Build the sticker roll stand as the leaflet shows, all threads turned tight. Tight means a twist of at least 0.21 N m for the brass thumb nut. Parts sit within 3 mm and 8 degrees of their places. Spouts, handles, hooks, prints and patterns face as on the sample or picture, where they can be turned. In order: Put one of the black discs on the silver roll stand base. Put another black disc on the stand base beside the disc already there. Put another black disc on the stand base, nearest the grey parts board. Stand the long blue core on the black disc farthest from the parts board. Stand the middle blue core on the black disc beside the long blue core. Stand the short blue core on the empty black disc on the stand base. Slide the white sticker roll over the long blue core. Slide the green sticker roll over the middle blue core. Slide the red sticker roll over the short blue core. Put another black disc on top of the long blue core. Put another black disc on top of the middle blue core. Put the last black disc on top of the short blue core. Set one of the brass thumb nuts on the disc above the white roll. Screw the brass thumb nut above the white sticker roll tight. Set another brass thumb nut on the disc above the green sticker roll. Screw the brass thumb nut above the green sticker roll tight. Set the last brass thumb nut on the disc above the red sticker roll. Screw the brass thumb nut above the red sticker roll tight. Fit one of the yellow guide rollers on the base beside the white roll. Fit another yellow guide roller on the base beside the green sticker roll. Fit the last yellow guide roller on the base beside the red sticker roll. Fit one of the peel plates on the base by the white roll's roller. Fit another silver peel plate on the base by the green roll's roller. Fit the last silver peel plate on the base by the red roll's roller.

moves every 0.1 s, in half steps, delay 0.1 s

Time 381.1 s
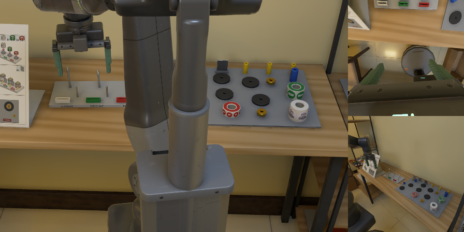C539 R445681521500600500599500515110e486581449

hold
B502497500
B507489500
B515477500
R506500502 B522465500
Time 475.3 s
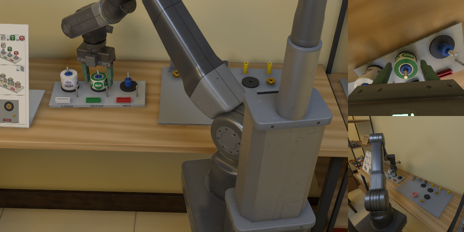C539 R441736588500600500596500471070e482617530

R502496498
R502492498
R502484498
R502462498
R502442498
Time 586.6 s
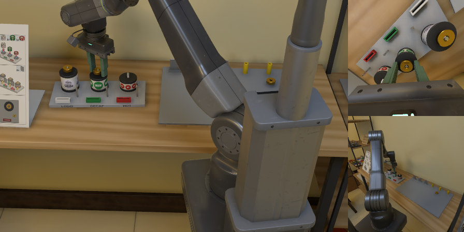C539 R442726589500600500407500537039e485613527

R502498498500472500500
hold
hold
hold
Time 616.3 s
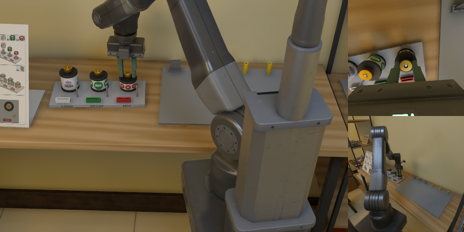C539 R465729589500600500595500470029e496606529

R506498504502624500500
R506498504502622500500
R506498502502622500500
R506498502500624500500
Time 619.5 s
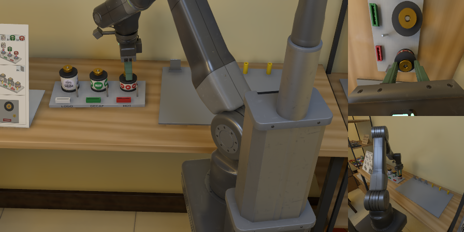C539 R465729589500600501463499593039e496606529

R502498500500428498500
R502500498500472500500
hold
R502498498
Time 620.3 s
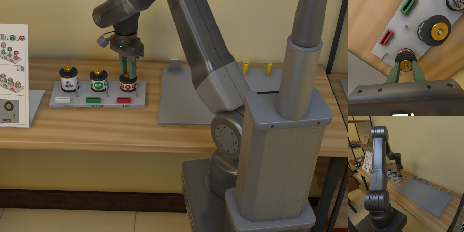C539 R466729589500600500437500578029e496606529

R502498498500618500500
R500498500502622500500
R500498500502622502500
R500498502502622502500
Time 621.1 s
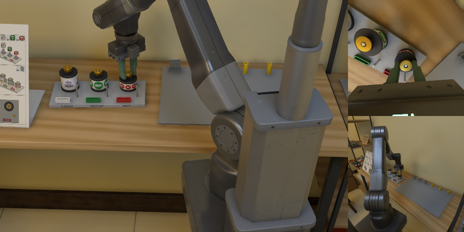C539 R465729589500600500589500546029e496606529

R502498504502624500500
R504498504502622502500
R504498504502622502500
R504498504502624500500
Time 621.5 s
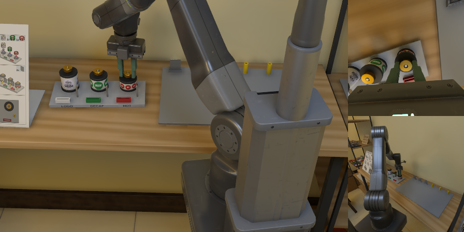C539 R465729589500600500591500459029e496606529

R506498504502624500500
R506498504502622500500
R508498504502622500500
R508498502502622500500
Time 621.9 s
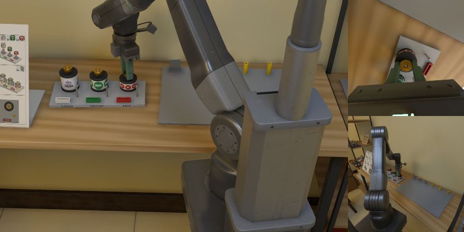C539 R465729589500600500525500403029e496607529

R508498502502622500500
R508498500502614500510
R508498500500574500500
hold
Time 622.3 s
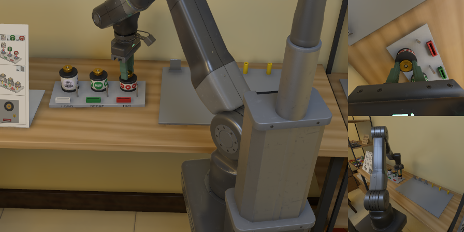C539 R465729589499600500452500412029e496607529

R508498500502504498500
R508498500502500498500
R502498498
R500498498500492500500
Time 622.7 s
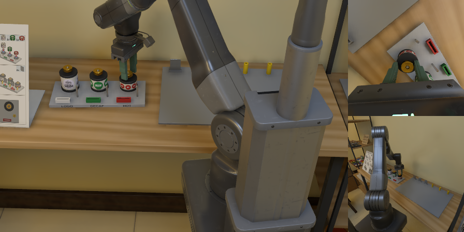C539 R466729590500600501450501414039e496606529

R500498498500450500500
R502498498500404500500
R502498498500382500500
R502498498500378500500
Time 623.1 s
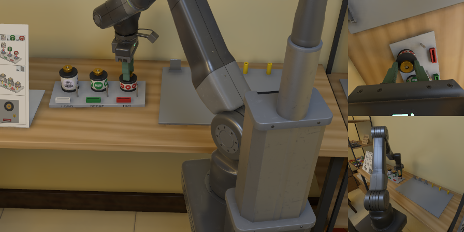C539 R466729589500600501505501400039e496606529

R502498500500378498500
R502498500500378498500
R502500498500378500500
R502500498500378500500
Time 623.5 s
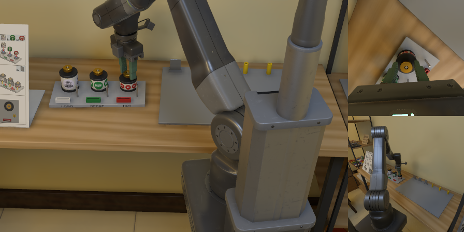C539 R465729590500600501581500441039e496607529

R502498498500378500500
R502498498500378500500
R502498498500378500500
R502498498500376498500
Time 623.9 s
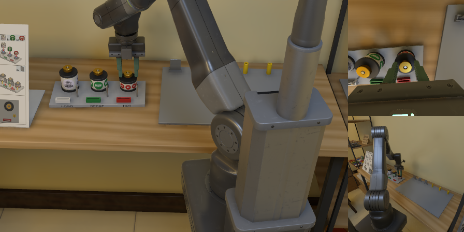C539 R466729589500600500596500527039e496607529

R502498498500376498500
R502498498500378500500
R502498500500378500500
R502498500500378500500
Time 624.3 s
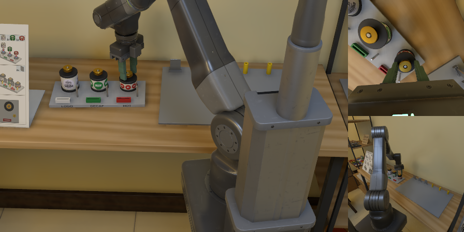C539 R466729590500600500539500592039e496607529

R500498498500378500500
R502498498500378500500
R502498498502378500500
R502498498502386500461
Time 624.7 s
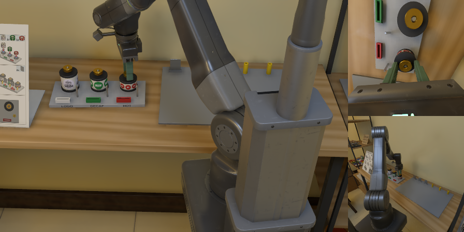C539 R465729590500600500453500588039e496607529

R502498498500426500500
R502498498500472500500
hold
hold
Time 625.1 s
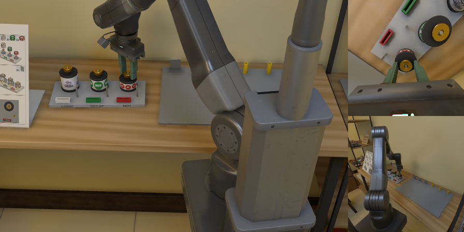C539 R465729590500600501427500568029e496607529

R502498498
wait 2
R502498498500550500500
R502498498500600500500
R502498498500620500500
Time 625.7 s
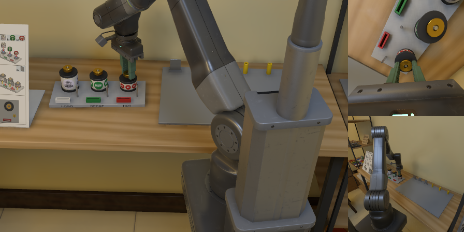C539 R466729589500600501455500589028e496607529

R502498500500622500500
R500498500500622502500
R500498500500622502500
R500498502500622502500
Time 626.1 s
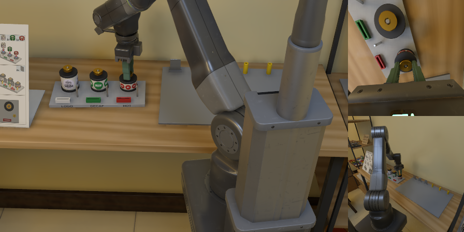C539 R466729589500600500541499591028e496607529

R502498502500624502500
R502498504500624502500
R502498504500622502500
R502498504502622502500
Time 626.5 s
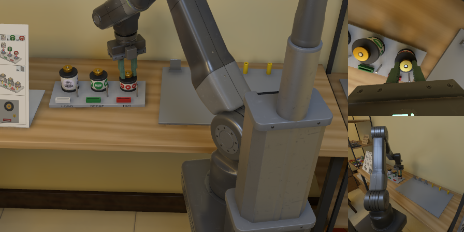C539 R465729589500600500597500525028e496607529

R504498504502622502500
R504498504502624500500
R504498504502624500500
R506498504502622500500
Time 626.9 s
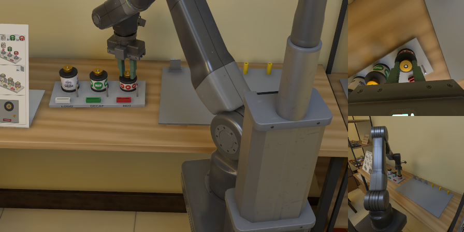C539 R465729589500600500580500440028e496607529

R506498504502622500500
R508498502502624500500
R508498502502624502500
R508498502502622500500
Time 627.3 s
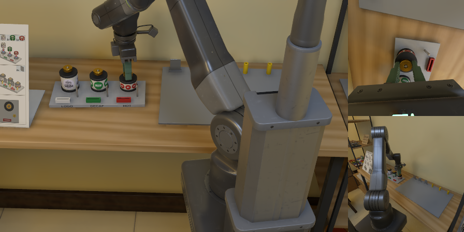C539 R465729589500600500502500400028e496607529

R508498500500614500511
R508498500500572500500
R508498500500528498500
hold
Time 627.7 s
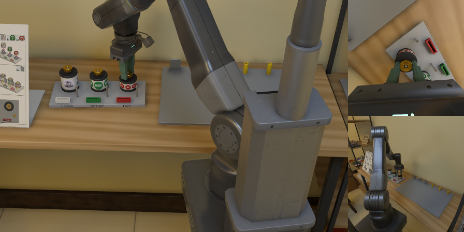C539 R465729590500600500450500413039e496607529

R502498498500492500500
R500498498500450500500
R502498498502404500500
R502498498502382500500
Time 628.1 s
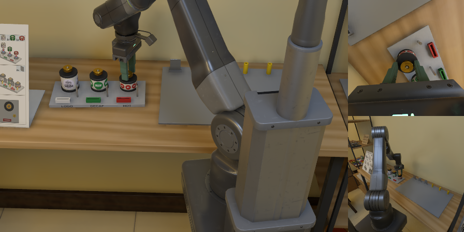C539 R466729590500600501483501401039e496607529

R502498498500378500500
R502498500500378498500
R502500500500378498500
R502498498500378500500
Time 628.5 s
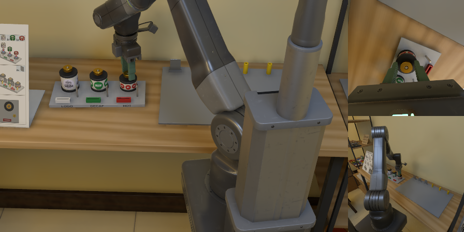C539 R465729590500600501566500425039e496607529

R502498498500378500500
R502498498500378500500
R500498498500376498500
R502498498500378498500
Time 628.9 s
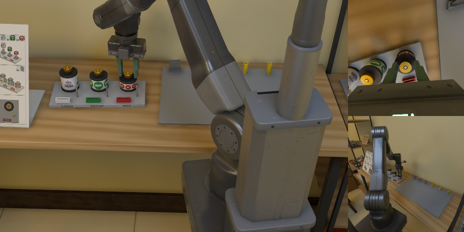C539 R465729590500600501600500505039e496607529

R502498498500378500500
R502498498500378500500
R502498500500378500500
R502498498500378500500
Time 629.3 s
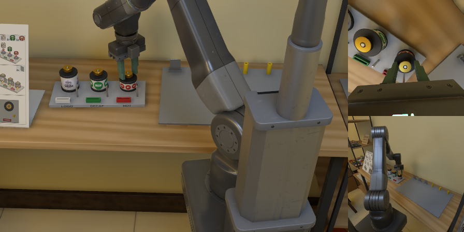C539 R465729589500600501559500581039e496607529

R502498498500378500500
R502498498500376498500
R502498498502376498500
R502498498500378500500
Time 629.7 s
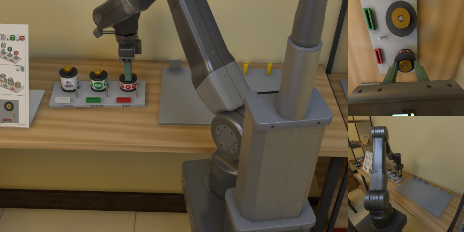C539 R465729589501600501473500596039e496607529

R502498498500386500461
R502498500500428500500
R502498498500472500500
hold
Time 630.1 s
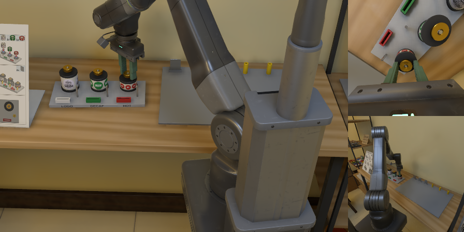C539 R465729589500600500427500568029e496607529

hold
hold
R502498498500510500500
R502498498500550500500
R502500498500594502500
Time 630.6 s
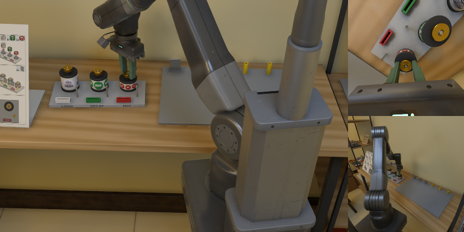C539 R465729589500600500431500573029e496607529

R502500498500618502500
R502500500500622500500
R502500500500622500500
R500500500502622500500
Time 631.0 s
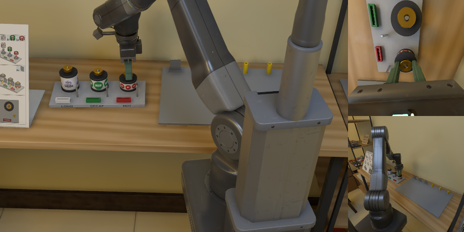C539 R466729589500600500508500600029e496607529

R500500502502624502500
R502498502502624502500
R502498502502622502500
R502498504500622502500
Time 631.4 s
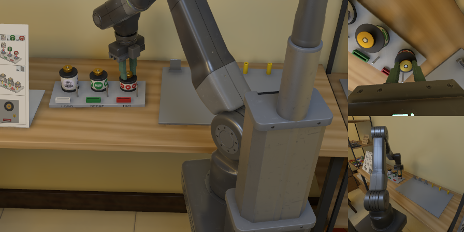C539 R465729589500600500583499555029e496607529

R502498504500622502500
R504498504502622502500
R504498504502624500500
R504498504502624500500
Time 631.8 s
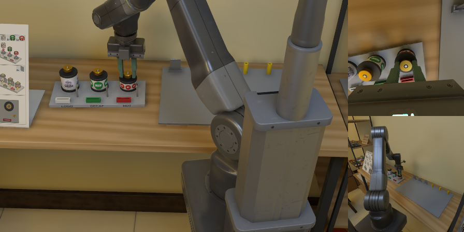C539 R465729589500600500595500470029e496607529

R506498504502622500500
R506498504502622500500
R506498502502622500500
R508498502502622500500
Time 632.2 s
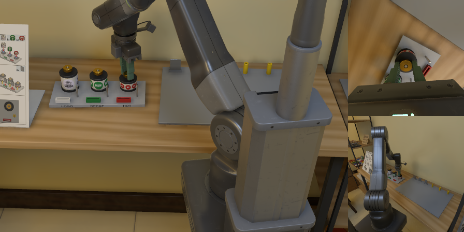C539 R465729589500600500536500407029e496607529

R508500502502624500500
R508500500502616500510
R508498500502574500500
hold
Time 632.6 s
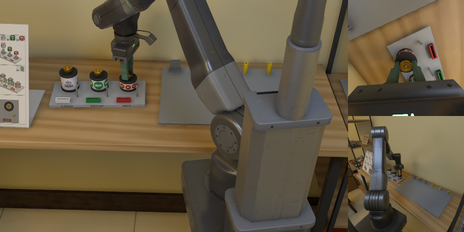C539 R465729589500600500454500411029e496607529

hold
hold
hold
R500500498500500500500
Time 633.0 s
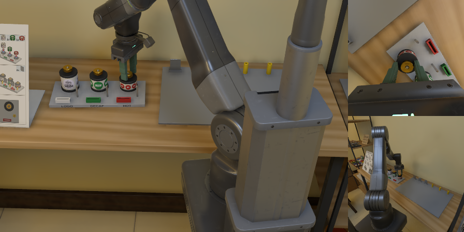C539 R466729590500600501450501413039e496607529

hold
hold
hold
hold
R502498500500450500500
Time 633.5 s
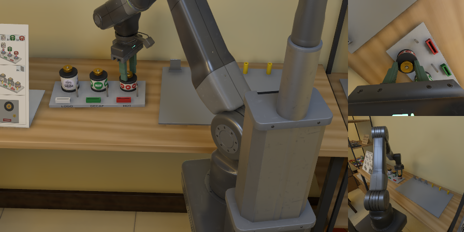C539 R466730589500600501450501413039e496607529

R502498500500400500500
R502498498500380498500
R502498498500378498500
R502498498500378500500
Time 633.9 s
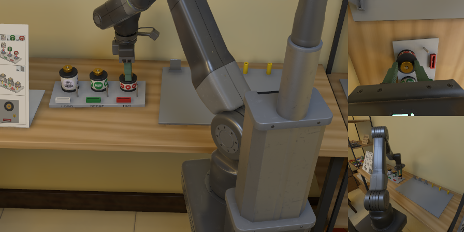C539 R465730589501600501527500404039e496607529

R502498498500378500500
R502498498500378500500
R500498498500378500500
R502498500500378500500
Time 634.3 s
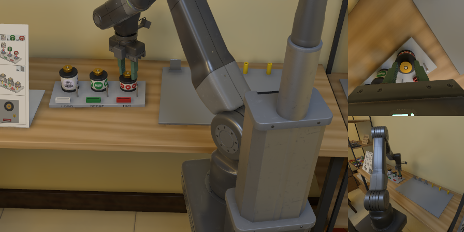C539 R465730589500600501592500461039e496607529

R502498498500378500500
R502498498500378500500
R502498498500378498500
R502498498502378498500
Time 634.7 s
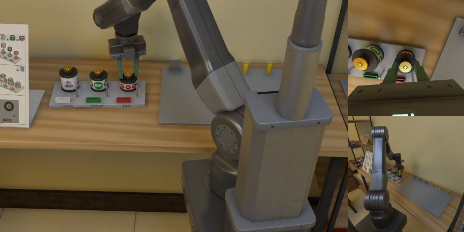C539 R465729590500600500588500547039e496607529

R502498498500378500500
R502498498500378500500
R502498500500378500500
R502498498500378500500
